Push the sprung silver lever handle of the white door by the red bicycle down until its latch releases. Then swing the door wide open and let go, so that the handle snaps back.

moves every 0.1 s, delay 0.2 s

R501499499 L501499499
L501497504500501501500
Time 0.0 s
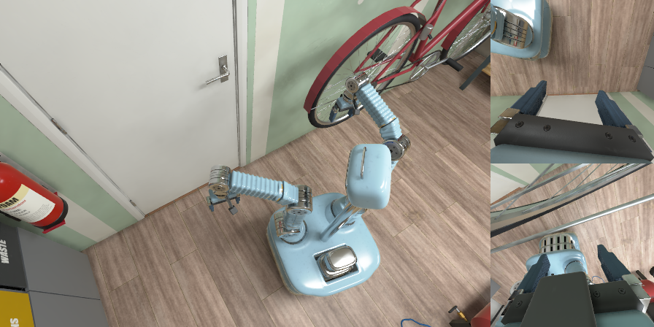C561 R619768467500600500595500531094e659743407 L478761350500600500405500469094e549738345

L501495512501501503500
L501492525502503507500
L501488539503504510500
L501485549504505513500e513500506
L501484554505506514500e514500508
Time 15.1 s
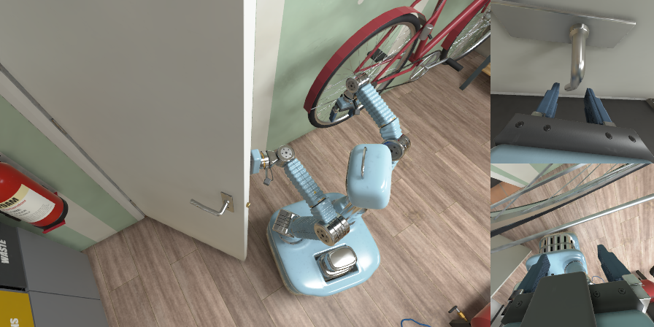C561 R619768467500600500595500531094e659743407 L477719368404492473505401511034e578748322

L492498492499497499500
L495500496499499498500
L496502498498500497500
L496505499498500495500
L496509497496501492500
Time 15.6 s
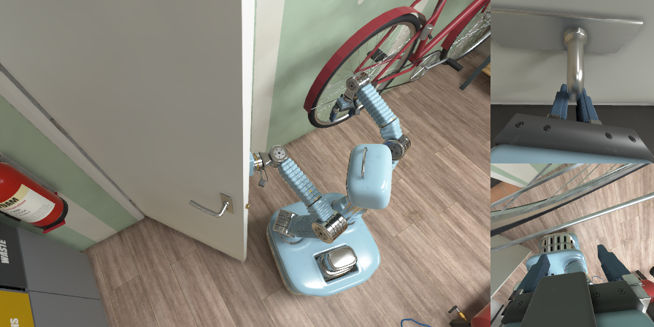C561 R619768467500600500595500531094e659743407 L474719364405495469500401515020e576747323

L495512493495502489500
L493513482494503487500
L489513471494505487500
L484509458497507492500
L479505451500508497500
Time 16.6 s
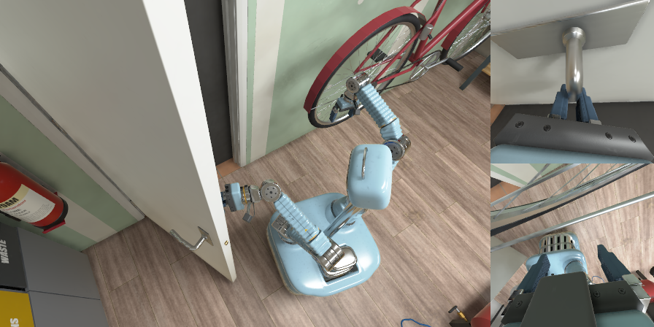C561 R619768467500600500595500531094e659743407 L462724335402514488483406530020e572757301

L468503455501509500500
L467502456501509500500
L466502458501509501500
L464502458501509501500e460522478
L463502460501508500500e456521483
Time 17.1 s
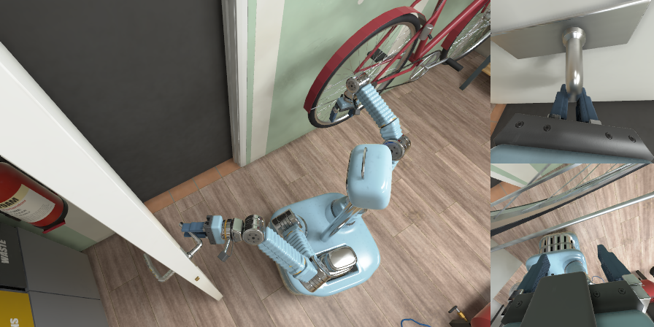C561 R619768467500600500595500531094e659743407 L446725311401514506488406533020e560768285

L461502461501508500500
L461502463501508501500
L462502466501508501500
L465501471501507501500
L470501476502505501500
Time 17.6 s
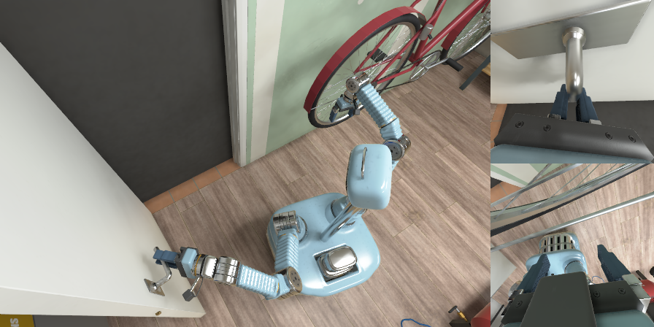C561 R619768467500600500595500531094e659743407 L427725291404515522494406535020e536777278

L476501482502504501500
L484502488
L490502493501501500540
L494502496502500500540
L497501498502500501540
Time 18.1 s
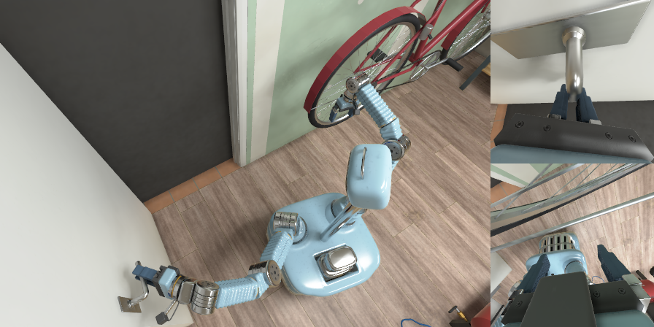C561 R619768467500600500595500531094e659743407 L415725281406515531497406535020e517776285

L500499500501500501540
L501498500500500501531
L501498500500500500500
hold
hold
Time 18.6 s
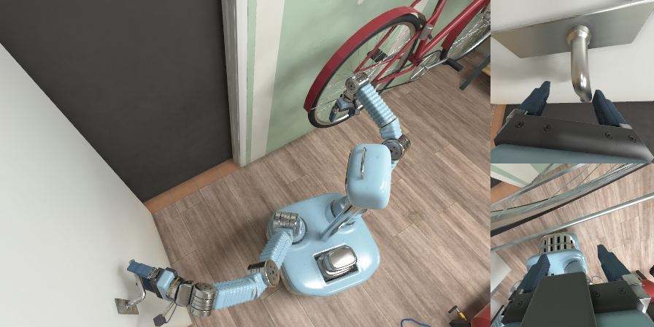C561 R618768467500600500595500531094e659743407 L413726280406514532498406534084e516777286

L503498500500500500510
L512497501
L525495503
L540493504
L548493505
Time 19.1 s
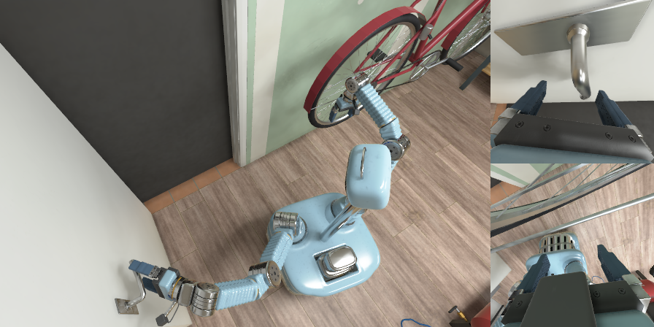C561 R618768467500600500595500531094e659743407 L417725281406514532497406534094e518777285

L545493505
L535495504
L519497502
L507498501
hold
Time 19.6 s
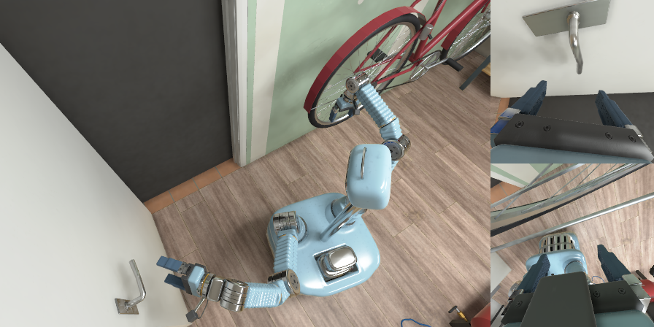C561 R619768467500600500595500531094e659743407 L437723283406514531497406534094e535779277

L501498500
hold
hold
hold
hold
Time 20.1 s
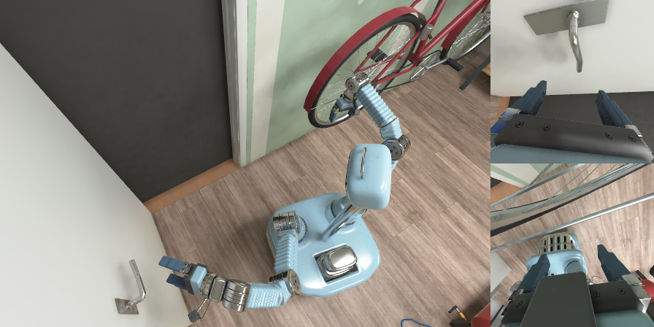C561 R618768467500600500595500531094e659743407 L437723283406514532497406534094e536780277

hold
hold
hold
hold
hold
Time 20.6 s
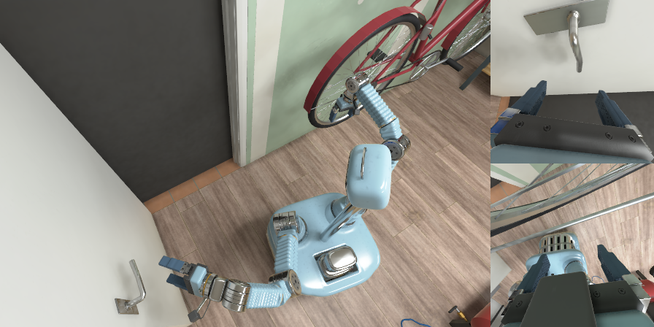C561 R618768467500600500595500531094e659743407 L437723283406514532497406534094e536780277

done
